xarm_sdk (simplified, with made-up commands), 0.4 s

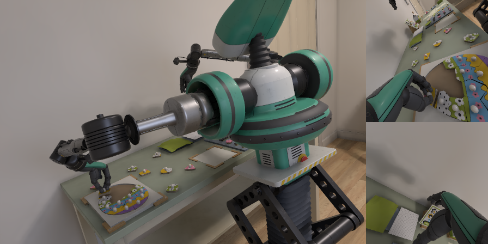R 604 -47 1122, 0 0 -100, 100 0 0, 96, tips 15 -12 123, 21 106 124, 4 106 125, -13 107 122, -28 104 102. L 380 516 894, -2 0 -100, -53 85 1, 5, tips 15 -36 124, 24 -56 125, 6 -58 125, -10 -41 61, -21 -40 55. Base. Camera -553 618 1354, 85 -44 -28, -50 -85 -17
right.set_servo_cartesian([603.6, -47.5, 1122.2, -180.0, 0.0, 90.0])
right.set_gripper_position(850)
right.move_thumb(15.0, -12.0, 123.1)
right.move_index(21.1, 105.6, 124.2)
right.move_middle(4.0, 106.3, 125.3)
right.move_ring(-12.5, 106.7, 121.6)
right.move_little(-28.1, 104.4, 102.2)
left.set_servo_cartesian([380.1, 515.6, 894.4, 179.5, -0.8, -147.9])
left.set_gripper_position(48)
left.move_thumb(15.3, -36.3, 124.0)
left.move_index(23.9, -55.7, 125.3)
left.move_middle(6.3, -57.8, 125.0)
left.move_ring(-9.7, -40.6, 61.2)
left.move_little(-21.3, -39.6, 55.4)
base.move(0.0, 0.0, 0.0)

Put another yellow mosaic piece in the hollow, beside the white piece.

right.set_servo_cartesian([603.6, -47.6, 1122.2, -179.9, 0.0, 90.0])
left.set_servo_cartesian([381.4, 515.0, 889.1, 180.8, -1.2, -149.2])
left.set_gripper_position(0)
left.move_thumb(15.2, -39.3, 122.6)
left.move_index(23.6, -55.0, 124.8)
left.move_middle(6.2, -55.6, 124.1)
left.move_ring(-9.8, -40.7, 61.8)
left.move_little(-21.0, -39.4, 55.7)
base.move(0.0, 0.1, 0.0)
